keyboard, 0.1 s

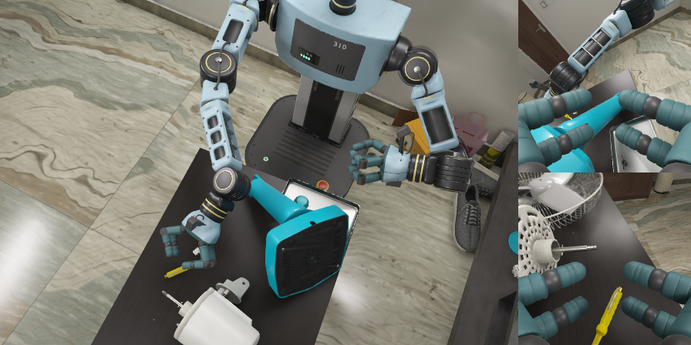R -130 1072 331, -54 45 -71, -79 0 61, 29, tips 19 -22 109, 19 22 109, -19 23 109, -19 -23 109. L 239 922 534, -92 26 30, 39 51 76, 20, tips 19 18 109, 19 -18 109, -19 -18 109, -19 18 109. Camera 1157, 4 88 47, 100 -5 0

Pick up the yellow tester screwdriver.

R> a1 f11 s1 q1 x1
